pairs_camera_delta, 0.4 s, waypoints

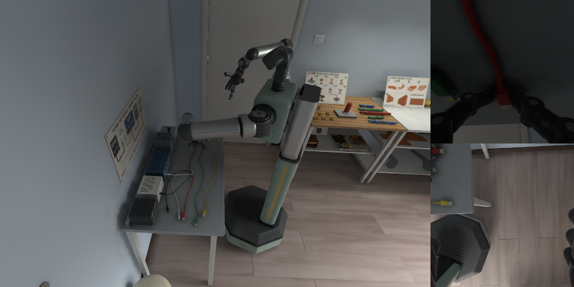R 107 -374 1594, -37 72 58, -1 -63 77, 126, tips 0 -75 145, 23 74 147, 0 74 147, -23 74 147. L -147 -19 1600, 7 42 91, -96 -21 17, 14, tips 0 17 145, 23 -99 132, 0 -15 147, -23 -99 132. Base. Camera 1016, 5 -78 -63

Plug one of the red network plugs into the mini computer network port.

R: position x=+0 y=+0 z=+0 rotation rx=+0.0 ry=+0.0 rz=+0.0 | L: position x=+1 y=+2 z=+1 rotation rx=-0.1 ry=+0.1 rz=-0.2 grip=-14 thumb thumb_x=+0 thumb_y=-25 thumb_z=-13 index index_x=+0 index_y=+1 index_z=+1 middle middle_x=+0 middle_y=+37 middle_z=-23 ring ring_x=+0 ring_y=+1 ring_z=+1 | base forward=+0 left=+0 turn_left=+0.0
